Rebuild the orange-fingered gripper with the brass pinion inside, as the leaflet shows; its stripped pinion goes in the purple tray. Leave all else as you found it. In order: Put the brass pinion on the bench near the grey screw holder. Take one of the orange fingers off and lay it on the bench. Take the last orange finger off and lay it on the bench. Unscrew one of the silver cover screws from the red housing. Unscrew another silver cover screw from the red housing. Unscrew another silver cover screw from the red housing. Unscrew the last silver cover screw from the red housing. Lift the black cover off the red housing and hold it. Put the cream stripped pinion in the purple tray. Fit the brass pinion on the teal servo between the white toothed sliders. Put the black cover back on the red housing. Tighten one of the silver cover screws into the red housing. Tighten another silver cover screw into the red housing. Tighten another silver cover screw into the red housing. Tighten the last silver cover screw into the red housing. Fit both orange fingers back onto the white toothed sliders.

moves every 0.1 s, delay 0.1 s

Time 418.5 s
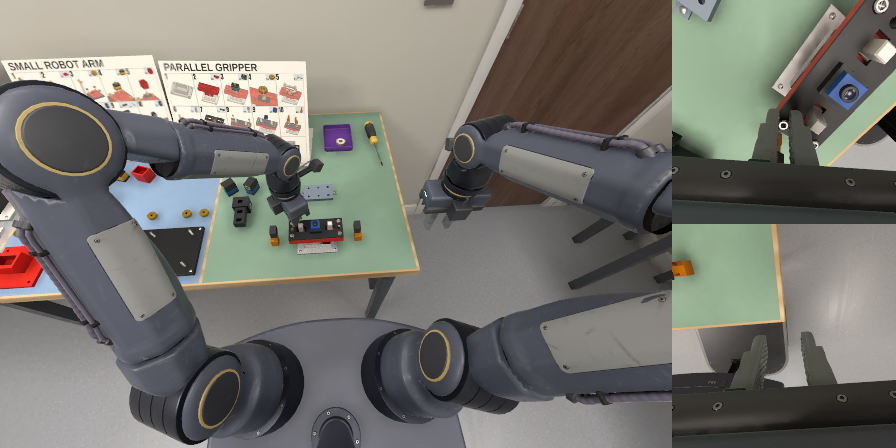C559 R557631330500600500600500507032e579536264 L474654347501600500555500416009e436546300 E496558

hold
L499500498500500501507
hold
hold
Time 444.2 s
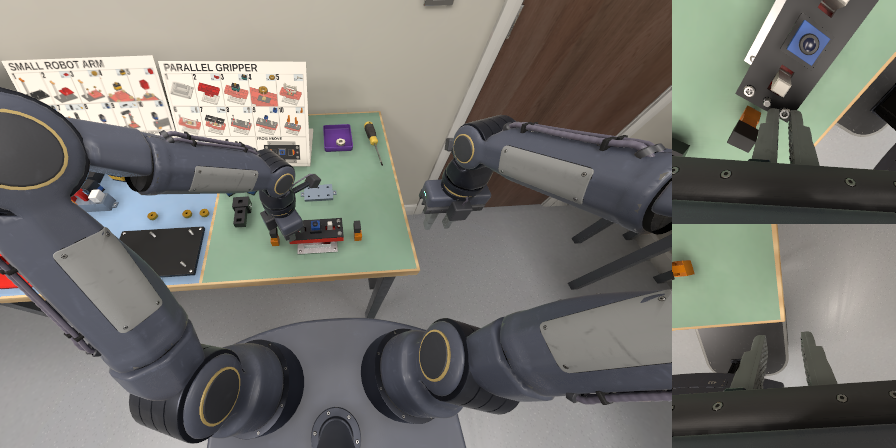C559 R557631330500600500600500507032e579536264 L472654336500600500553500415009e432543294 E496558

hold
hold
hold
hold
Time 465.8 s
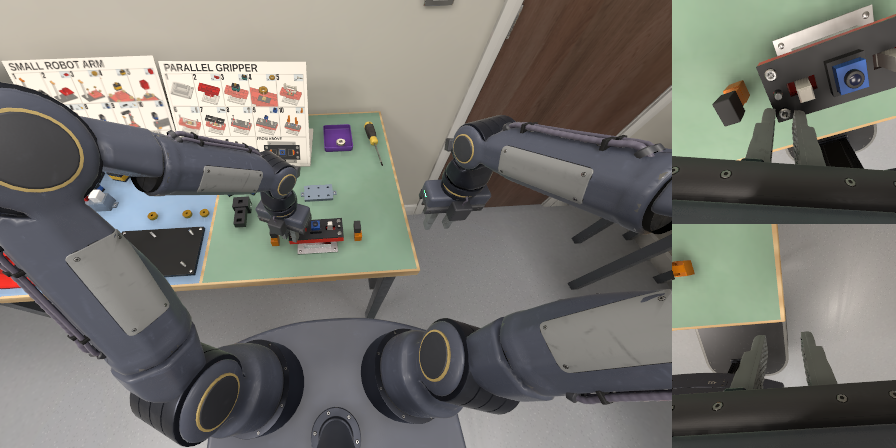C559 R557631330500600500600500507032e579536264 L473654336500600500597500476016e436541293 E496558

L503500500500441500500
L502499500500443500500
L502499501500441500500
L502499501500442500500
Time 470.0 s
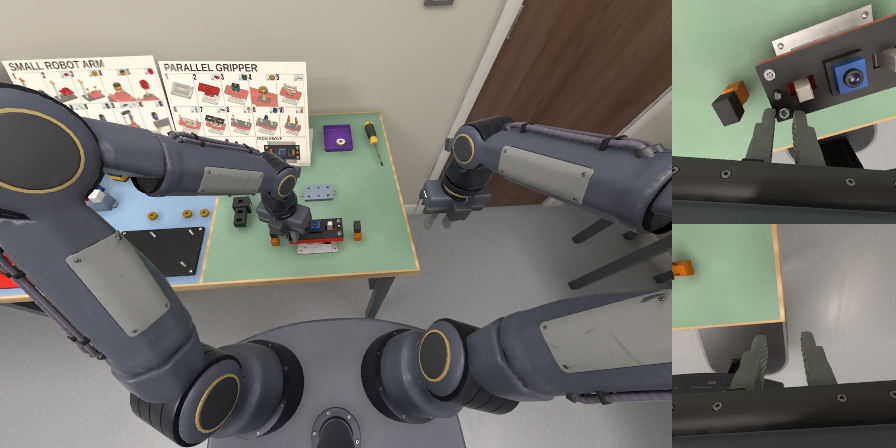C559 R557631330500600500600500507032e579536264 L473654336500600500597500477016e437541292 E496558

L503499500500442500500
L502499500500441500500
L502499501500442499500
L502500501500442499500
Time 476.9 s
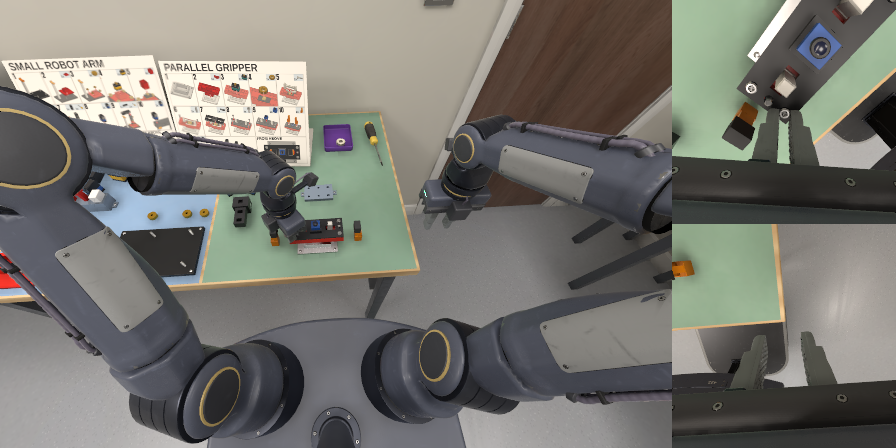C559 R557631331500600500600500507032e579536264 L472655336500600500557500418009e432543295 E496558

L500499500500502500500
hold
hold
L500499500500499500507
hold
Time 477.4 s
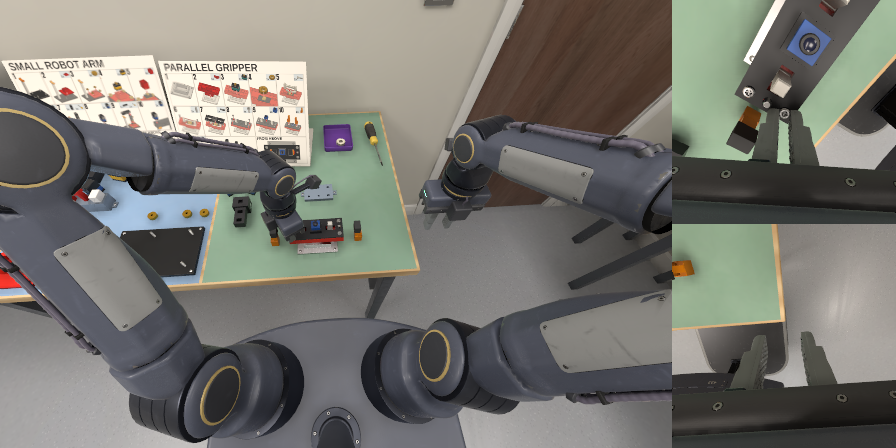C559 R557631330500600500600500507032e579536264 L472655336500600500553500415009e431544295 E496558

hold
hold
hold
hold
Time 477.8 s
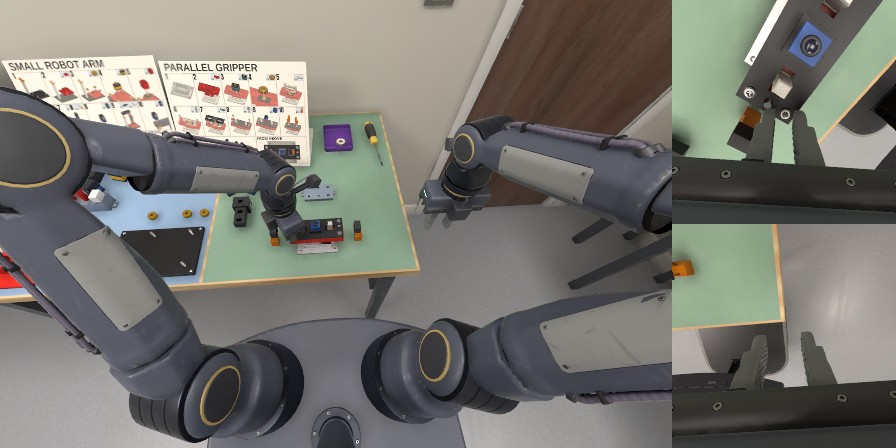C559 R557631331500600500600500507032e579536264 L472654337500600500553500415016e431544295 E496558

L500500498501496500500
L500500498500476500500
L501499497500455500500
L503499498500444500500
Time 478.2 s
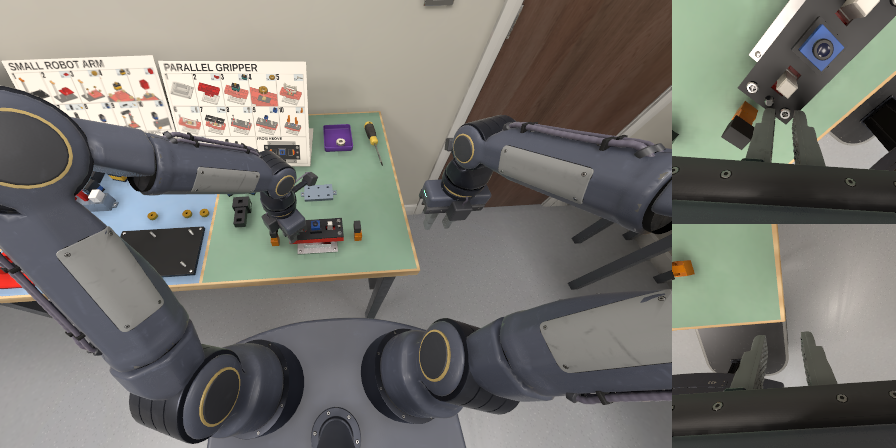C559 R557631330500600500600500507032e579536264 L472655336500600500572500430016e432543295 E496558

L503499498500442500500
L502500499500440500500
L503500499501440500500
L503499500500442500500
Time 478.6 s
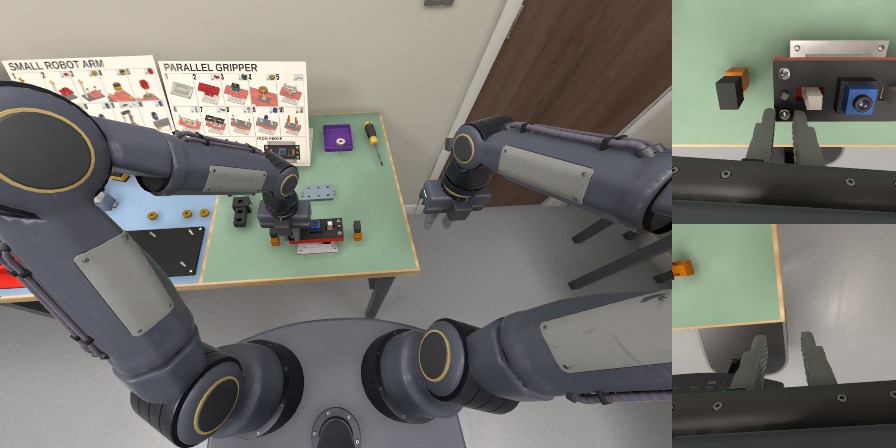C559 R557631330500600500600500507032e579536264 L474655336500600500600500509016e439541292 E496558

L502499500500442499500
L502500501500442500500
L502500501500445500500
L501499501500466500500
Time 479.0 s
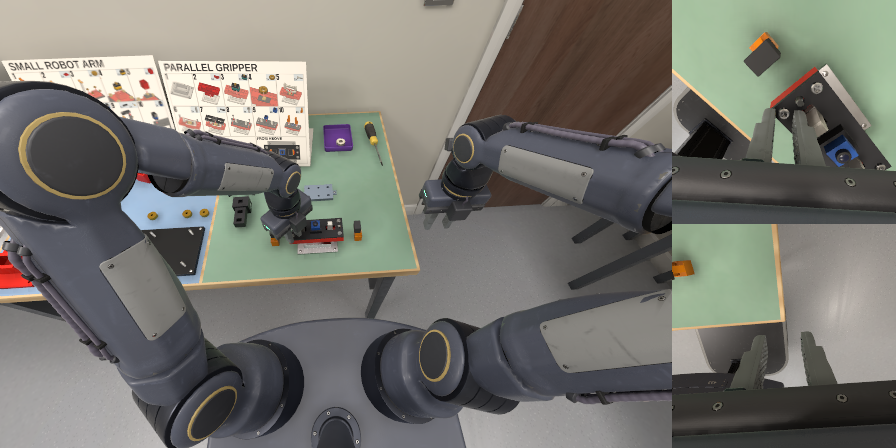C559 R557631330500600500600500507032e579536264 L475655337500600500559500581016e446539290 E496558

L499499499500487500500
hold
hold
L500500499501501500490
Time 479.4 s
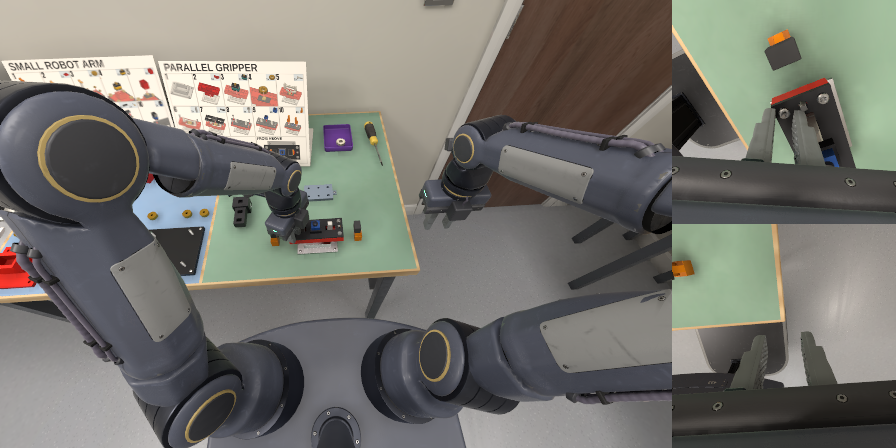C559 R557631330500600500600500507032e579536264 L475654337500600500540500592016e449539290 E496558

hold
L500499499500500500500
hold
hold
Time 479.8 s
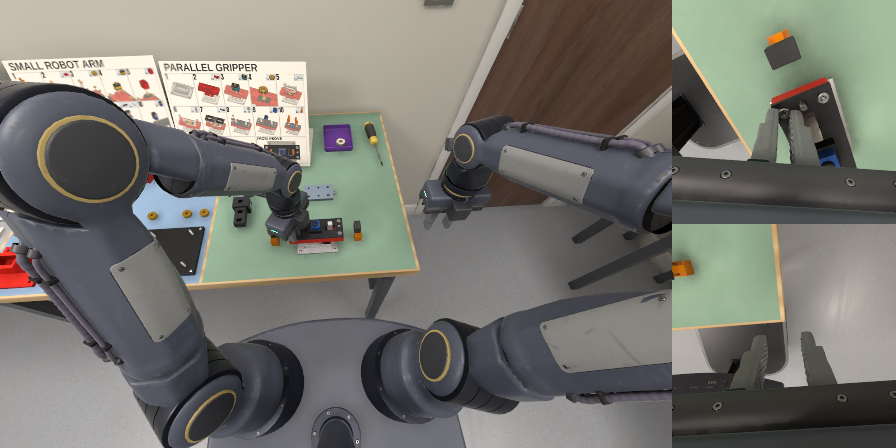C559 R557631330500600500600500507032e579536264 L475655337500600500541500591010e449539290 E496558

hold
L499499500500504500500
L499499499500524500500
L498499498500546500500
L498499498501557500500
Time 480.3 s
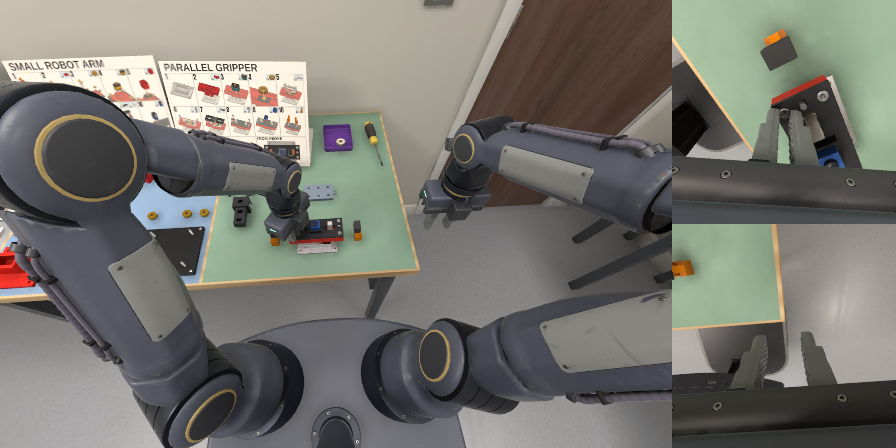C559 R557631330500600500600500507032e579536264 L475655336500600500553500585009e448539290 E496558

L497499498501559500500
L497499499500559500500
L497499500500560500500
L497499500500558500500
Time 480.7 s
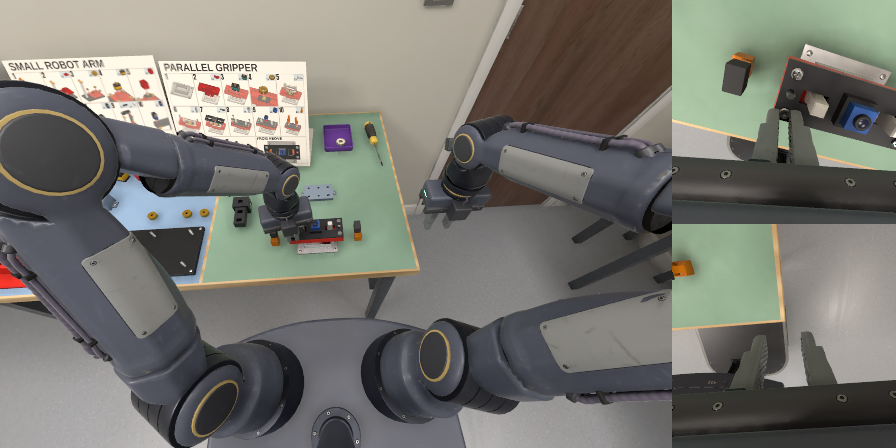C559 R557631330500600500600500507032e579536264 L474655336500600500599500516009e440540292 E496558

L497499501500558500500
L498499502500558500500
L498499502501554500500
L499499501501535499500
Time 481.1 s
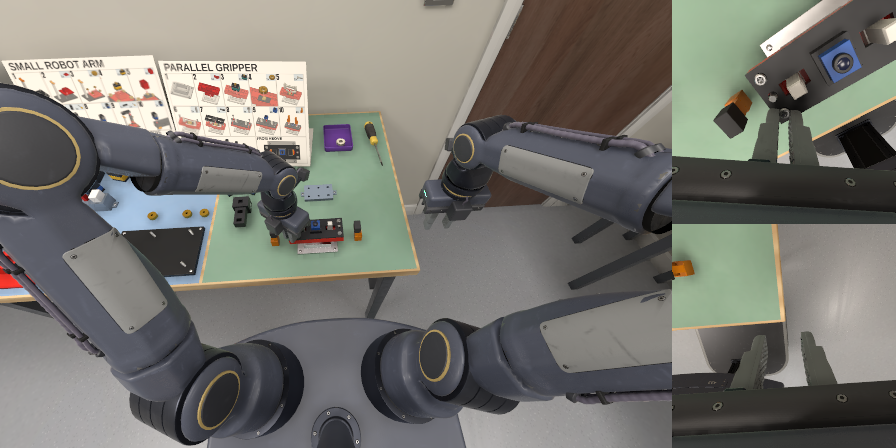C559 R557631330500600500600500507032e579536264 L473655336500600499577500436009e434543294 E496558

hold
L500499500500502500500
hold
hold
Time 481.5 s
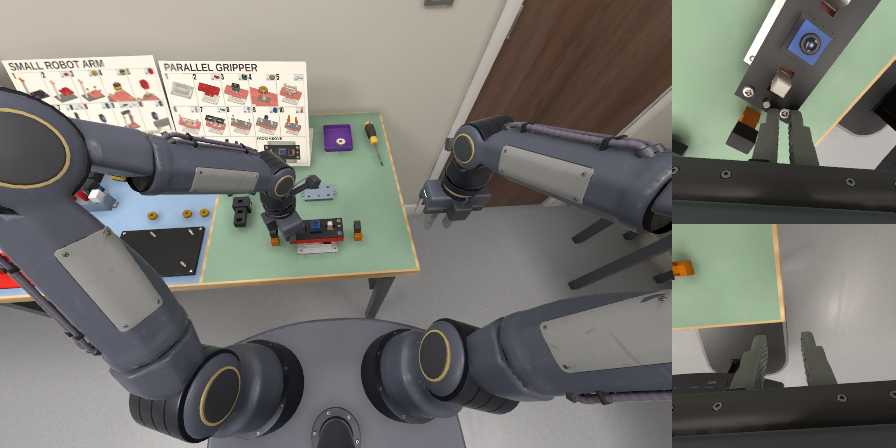C559 R557631330500600500600500507032e579536264 L472655336500600500553500415009e432544295 E496558

L500499500501500500507
hold
hold
hold
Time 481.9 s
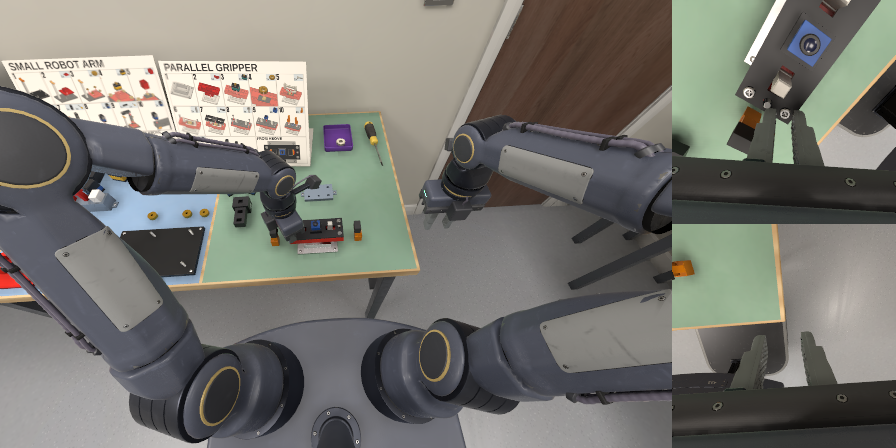C559 R557631330500600500600500507032e579536264 L472655337500600500553500415016e432544295 E496558

L500500499500496500500
L501500498500476500500
L502500497500454500500
L502499497500443500500
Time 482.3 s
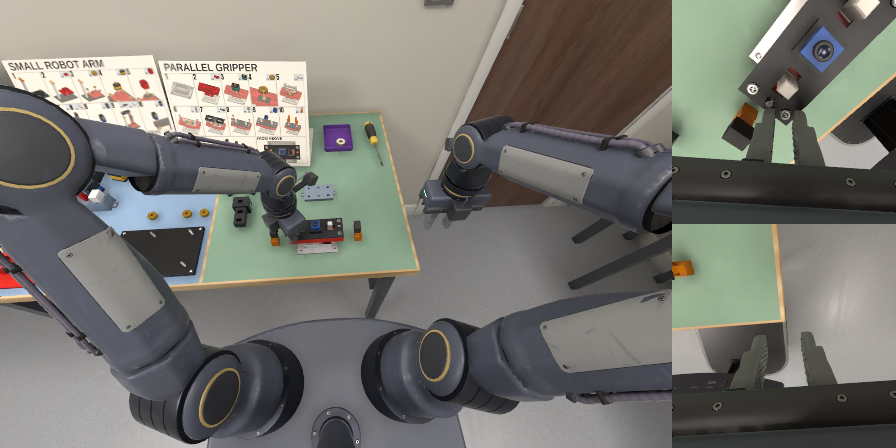C559 R557631330500600500600500507032e579536264 L473655336500600500571500430016e433543294 E496558

L502499498500441500500
L503499499500442499500
L503499499500441499500
L502499499500441500500e514497497
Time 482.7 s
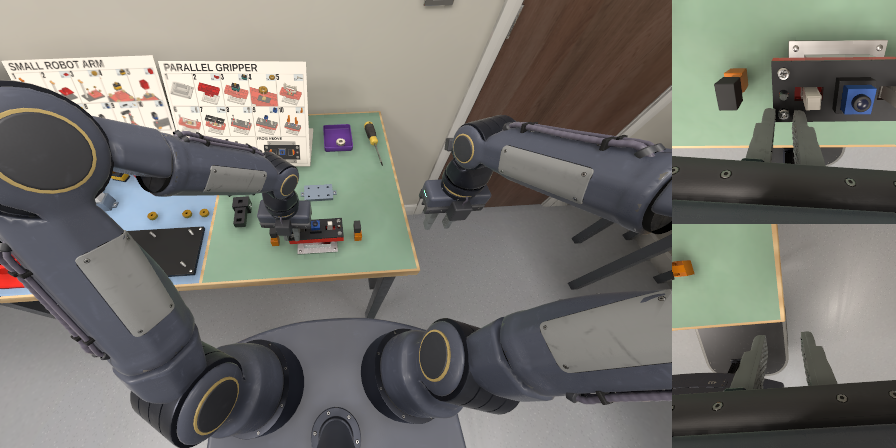C559 R557631330500600500600500507032e579536264 L474655336500600500600500508016e439541292 E496558

L502500500500441500500
L502500501500442500500
L502499502500446500500
L501499501500466500500
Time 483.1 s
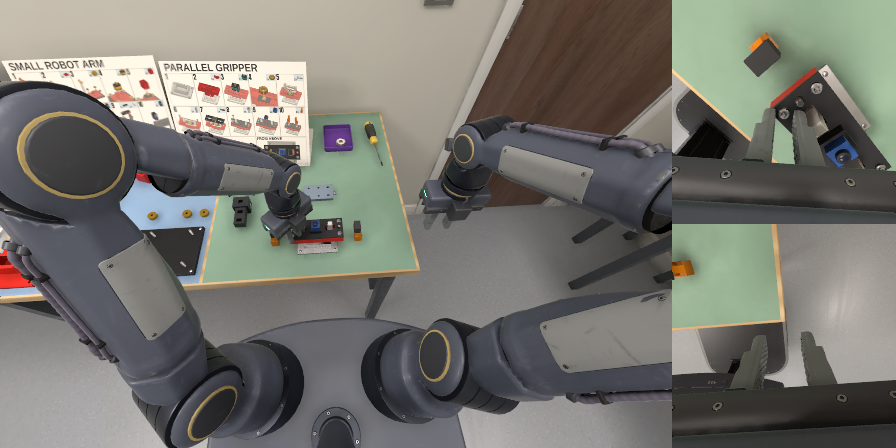C559 R557631330500600500600500507032e579536264 L475655337500600500558500581016e446539290 E496558

L500500499500487500500
hold
hold
L500499499500501500490
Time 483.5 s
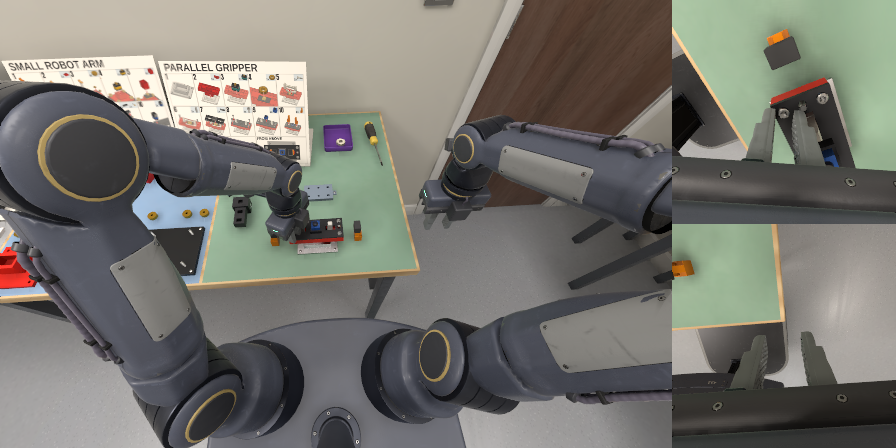C559 R557631330500600500600500507032e579536264 L475655337500600500540500592016e449539290 E496558

hold
hold
hold
hold
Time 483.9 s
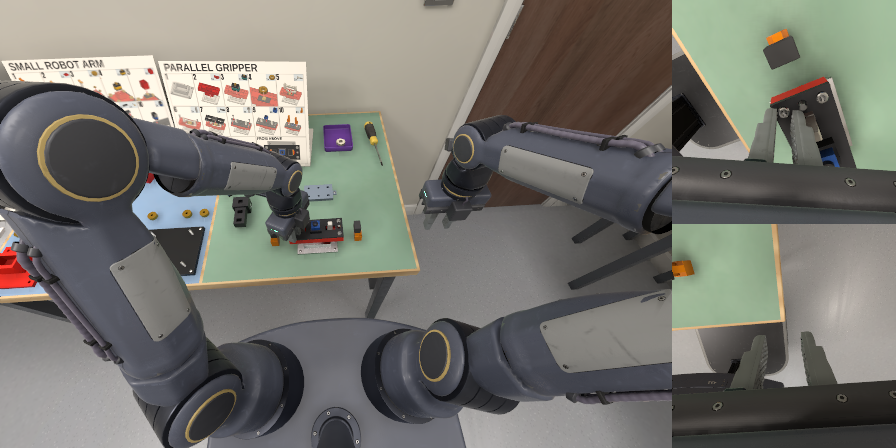C559 R557631330500600500600500507032e579536264 L475655337500600500541501591010e449539290 E496558

hold
L499499500501504500500
L499499499501524499500
L498499498500545499500
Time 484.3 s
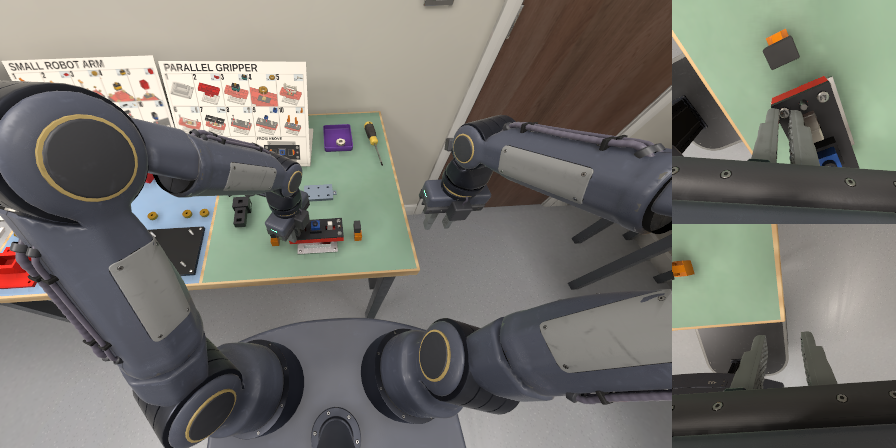C559 R557631330500600500600500507032e579536264 L475655337500600500543500590010e449539290 E496558

L497499498500557500500
L497500498501560500500
L497500499501559500500
L497500500501559500500
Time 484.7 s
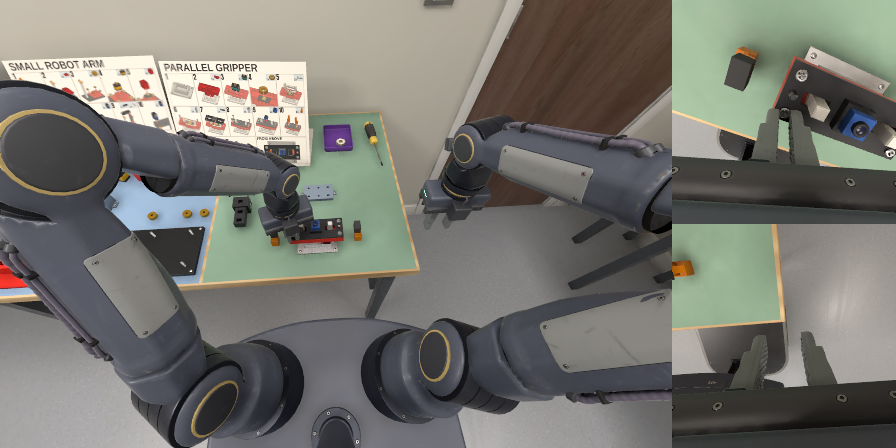C559 R557631331500600500600500507032e579536265 L474655336500600500596500528010e442540291 E496558

L497500500500560500500
L497500501500559500500
L497500502501558500500
L498500502501555500500
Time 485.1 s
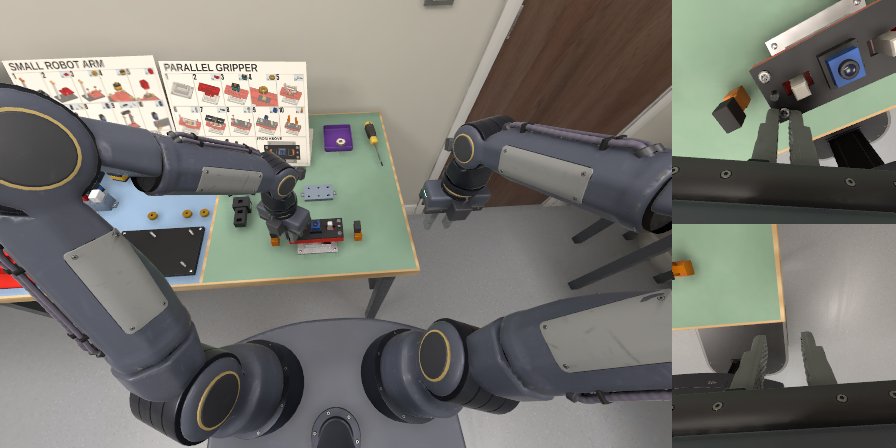C559 R557631331500600500600500507032e579536265 L473655336500600500583500444010e435542294 E496558

L499500501500535500500
hold
hold
hold
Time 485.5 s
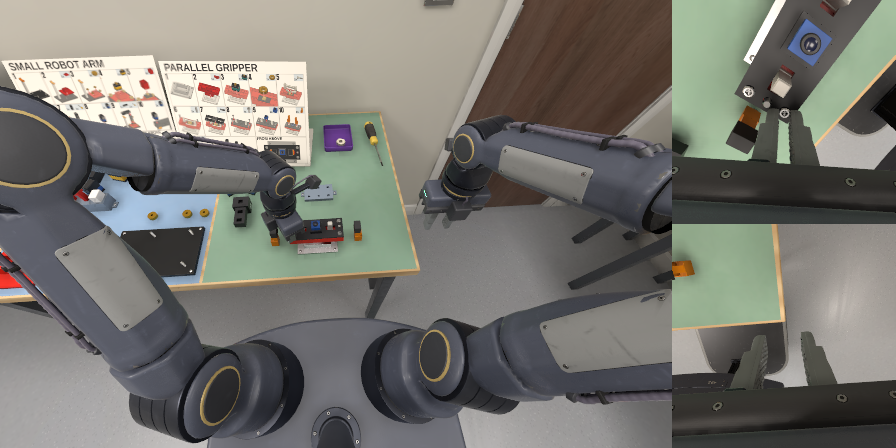C559 R557631330500600500600500507032e579536264 L472655336500600500553500415010e431544295 E496558

L500499500501500500510
L500499500501500500506
hold
hold
hold
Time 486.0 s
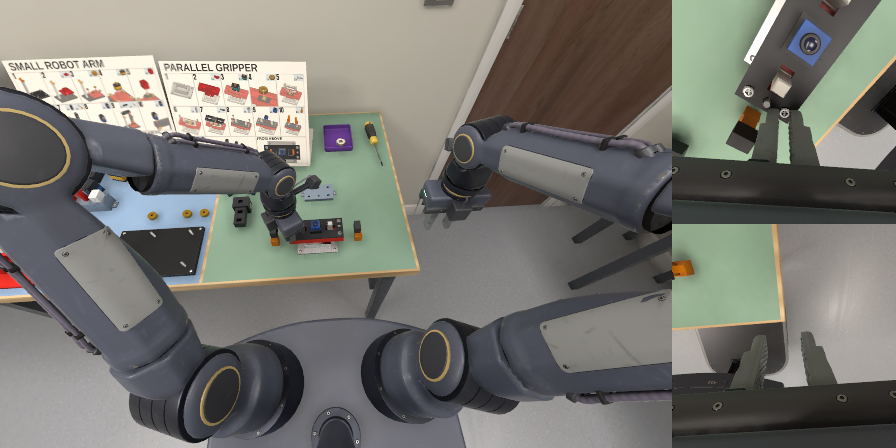C559 R557631330500600500600500507032e579536264 L472655337500600500553500415015e431544295 E496558

L500500499
L500500498500487500500
L501500497500464500500
L502500498500448500500
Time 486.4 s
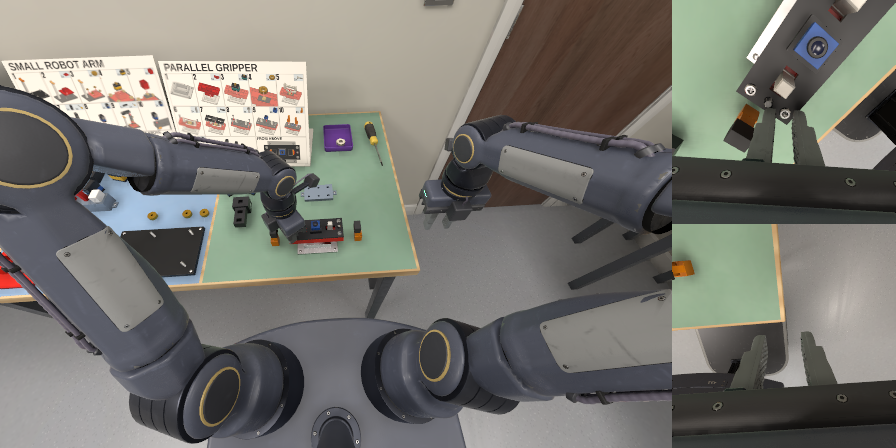C559 R557631330500600500600500507032e579536264 L472655336500600500564500423016e432543295 E496558

L503500498500442499500
L503499498500442499500
L502499499500442500500
L502499499500442500500
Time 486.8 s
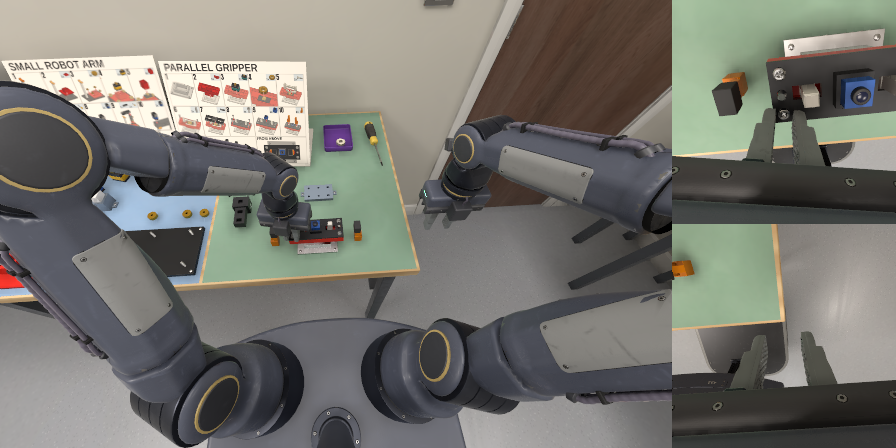C559 R557631330500600500600500507032e579536264 L474655336500600500600500497016e438541293 E496558

L503500500500441500500
L502500501500441500500
L502499502500441500500
L501499501500455500500
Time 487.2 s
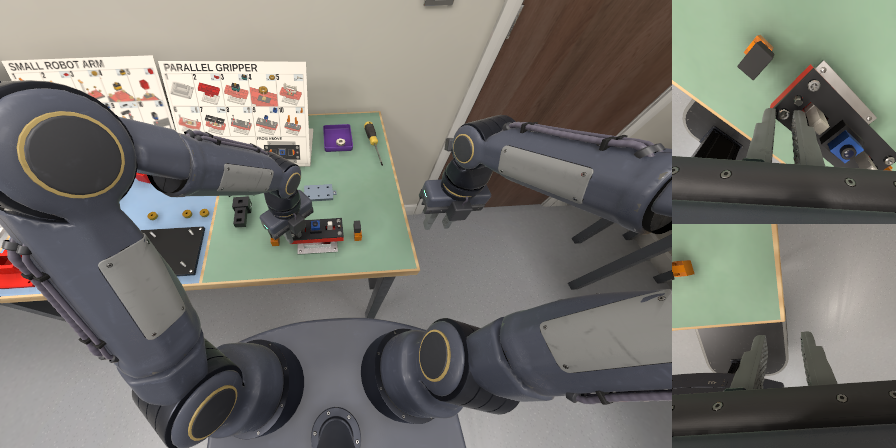C559 R557631330500600500600500507032e579536264 L475655336500600500566500575016e446539291 E496558

L500499499500477500500
L500500499
hold
hold
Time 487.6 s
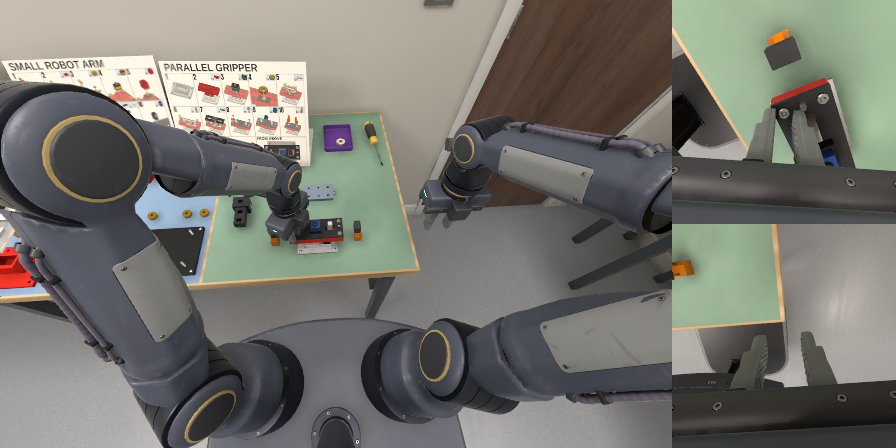C559 R557631330500600500600500507032e579536264 L475655337500600500540500592016e450539290 E496558

L499499499500501500484
hold
hold
hold
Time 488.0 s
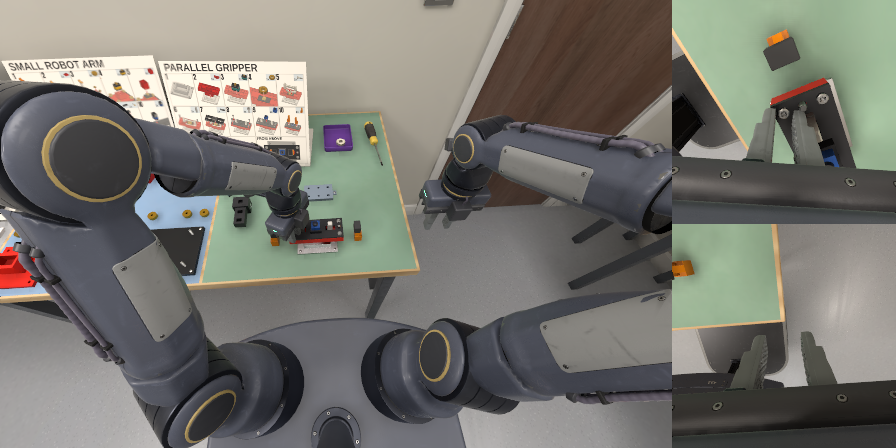C559 R557631330500600500600500507032e579536264 L475655337500600500541500591015e450539290 E496558

hold
hold
L500500499501513500500
L499500498501536500500e485502504
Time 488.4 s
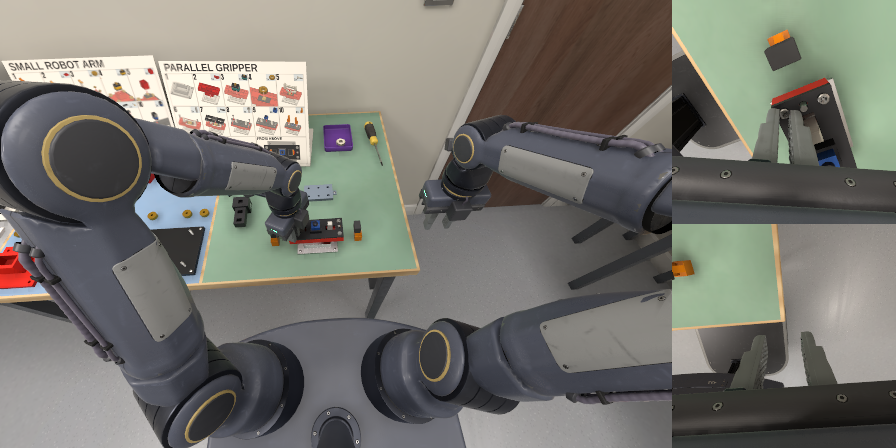C559 R557631330500600500600500507032e579536264 L475655337500600500543500590009e450539290 E496558

L498500498500552499500
L498500498500558499500
L497500498500559500500
L497500499501559500500
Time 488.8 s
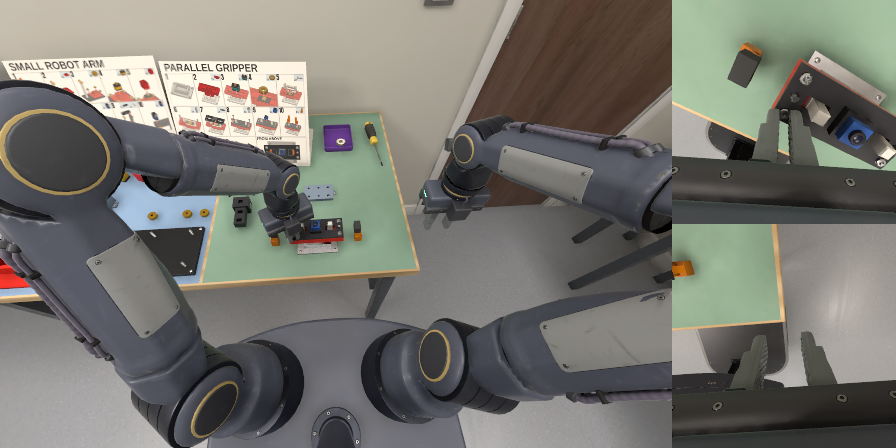C559 R557631331500600500600500507032e579536265 L474655336500600500593500537009e442540292 E496558

L497500499500558500500
L497500500500558500500
L497500501500559500500
L497500501501559500500
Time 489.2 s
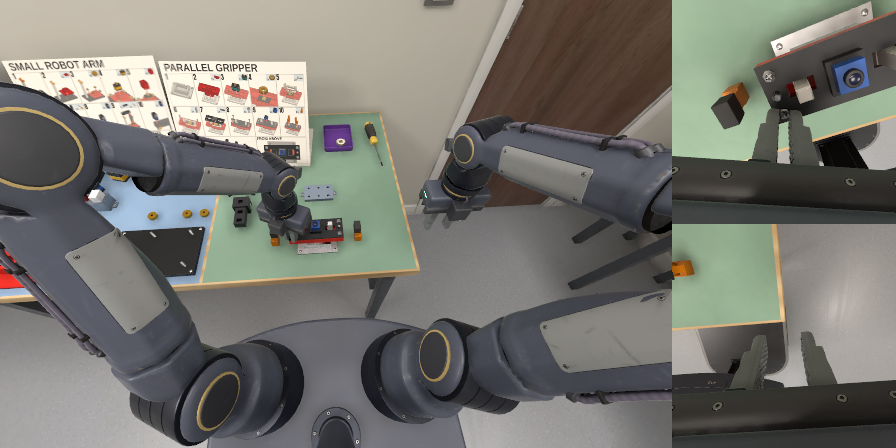C559 R557631330500600500600500507032e579536264 L473655336500600500588500453009e435542294 E496558

L498500501501546500500
L498500500500524500500
hold
hold
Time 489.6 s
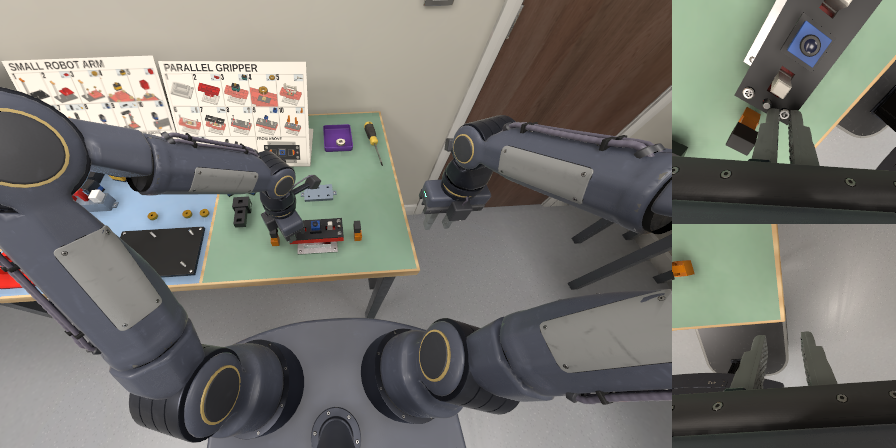C559 R557631330500600500600500507032e579536264 L472655337501600500553499415009e431544295 E496558

R500500499500500500510 L499500499500500501533
hold
hold
R499499499
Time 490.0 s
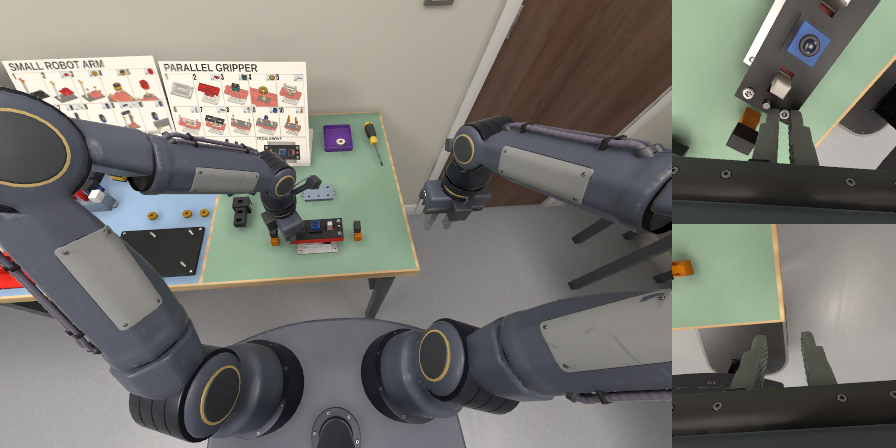C559 R557631330500600500600500507034e579536264 L472655336500600500552500415009e431544295 E496558

hold
hold
hold
hold
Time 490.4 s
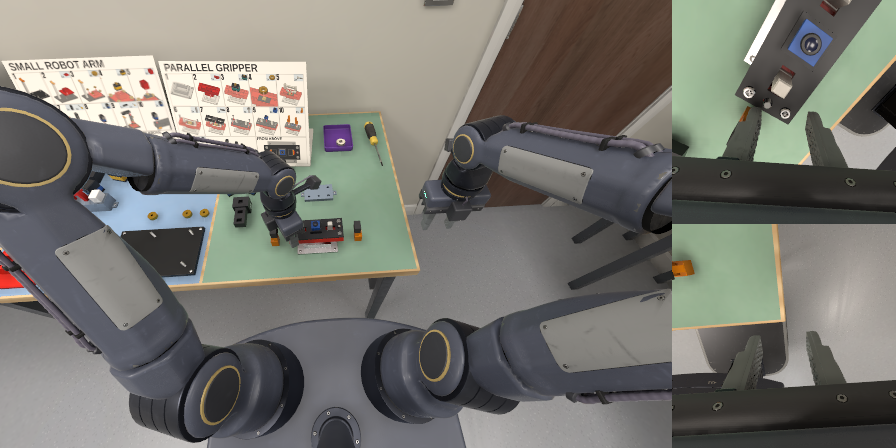C559 R557631330500600500600500507042e579536264 L472655336500600500553500415042e431544295 E496558

R499500500500498501500 L500497499
R492503505503487504500 L500487500501502500500
R484507509506475507500 L499477500501505499500
R479510512508467508500 L495475500501508498500
R478510513508465509500 L490481501501509496500
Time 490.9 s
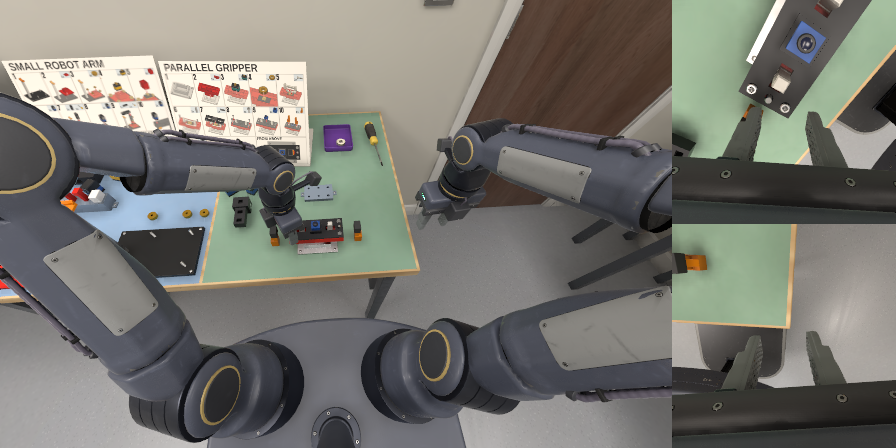C559 R554633333494600504596505526042e579536265 L472650337500600501550500413042e430543292 E496558

R477511513508464510500 L480488503502512492500
R477510512509464510500 L471493504503516489500
R477510512509464510500 L464494504504519487500
R477510511509464510500 L464495505504520485500
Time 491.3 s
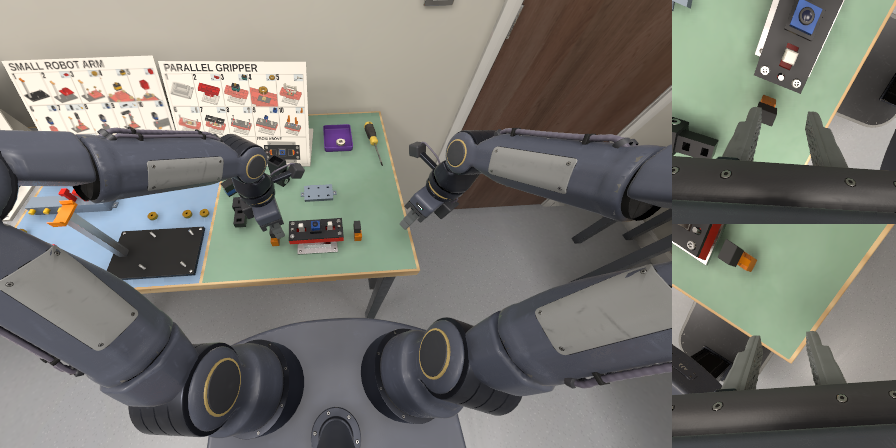C559 R544637338477597508569510571042e581537272 L464644338511599502533499406042e421541283 E496558

R476511511509464510500e513514530 L470500504504517485500
R476514510509465509500 L480507503504512486500
R475520509508467509500 L490515502503507486500
R474526507507472508500 L498522501502503487500
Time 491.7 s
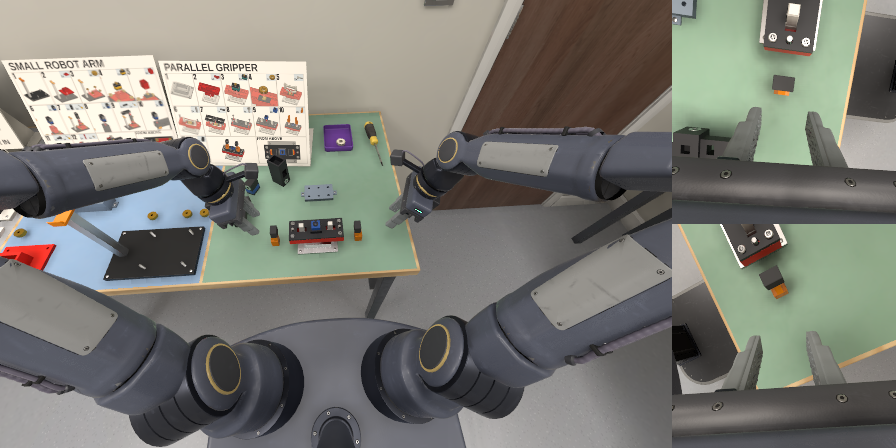C559 R534643344460592503522506597042e586543285 L452644340533594503510500400042e411544278 E496558

R476529504505481505500 L505526499501501490500
R482526500502492502500 L508523499501500495500
R489517498 L507515499500500498500
R496507499 L503507499500500499500
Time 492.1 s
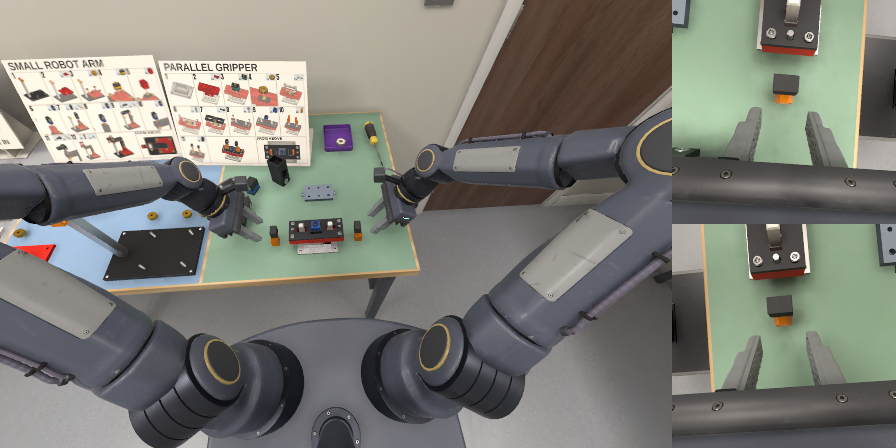C558 R524651349453588496492500600042e589548304 L453651343546589504507500400042e405547286 E496558

hold
R500500499
hold
hold
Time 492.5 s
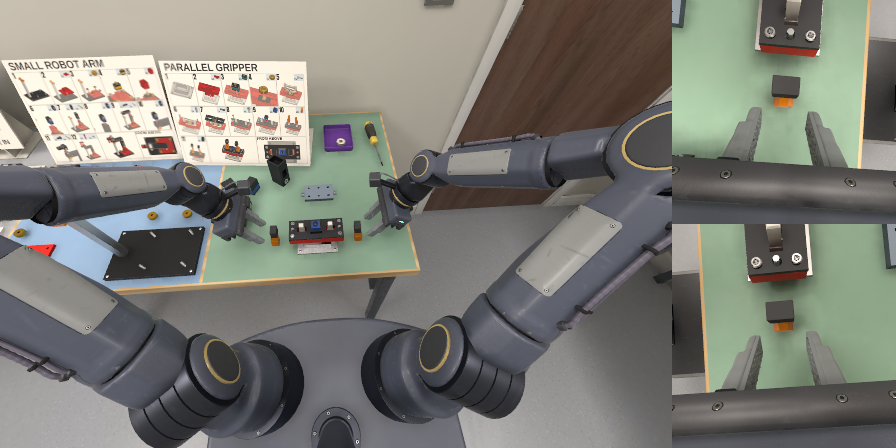C559 R523656346453588496493500600042e589553302 L454656340547588503507500400042e404551285 E496558

hold
hold
R501499499
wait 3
R494510499501499500500 L507511500
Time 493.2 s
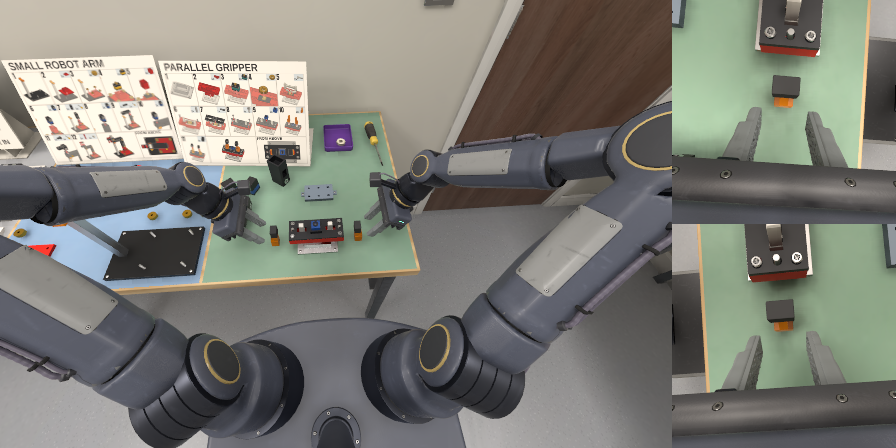C558 R523653349453588496493500600042e589549306 L453653343547588504507500400042e404548287 E496558

R488522498501498500500 L513522501
R485528498 L515527501
R487525498 L513524500
R491515497500500500500 L509515499
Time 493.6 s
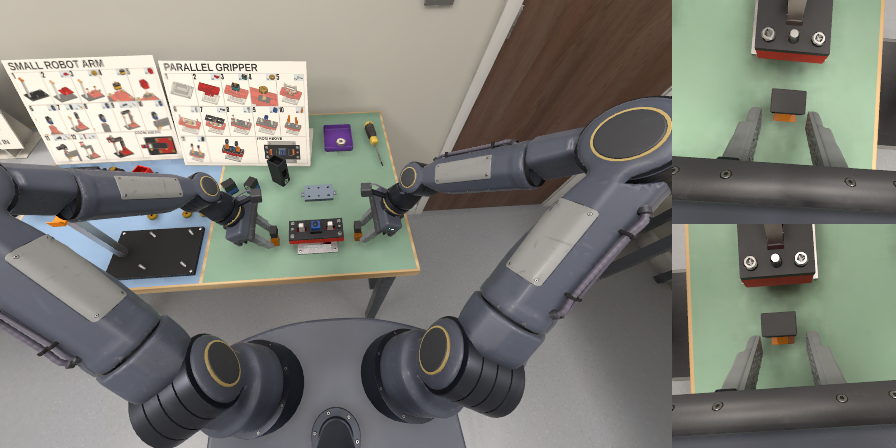C558 R518662348453588496491500600042e587553312 L458662344547588503507500400042e404552294 E496558

R496507498 L505507499
hold
L500500499
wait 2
R500500499500500500460 L500499500500500500460
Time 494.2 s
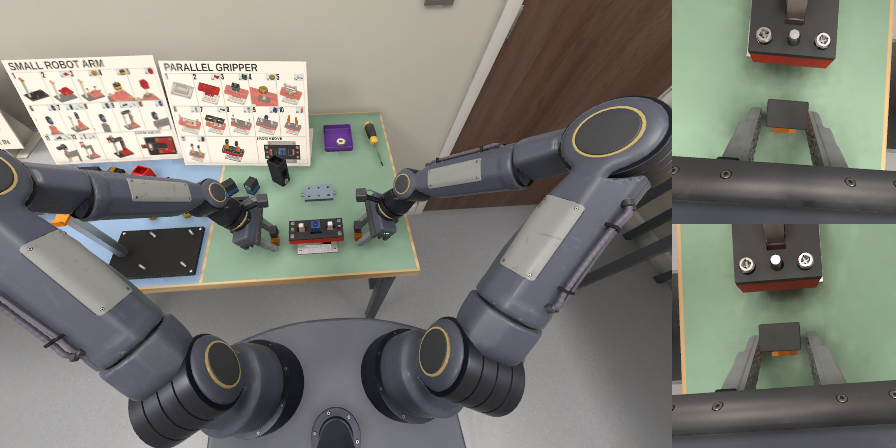C558 R517665348453588496491500600042e586556316 L460665344547588504507500400042e404554298 E496558

R500500499500500500460 L500499500500500500460
R500500499500500500460 L500499499500500500460
R500499499500500500461
L500500499500500500462
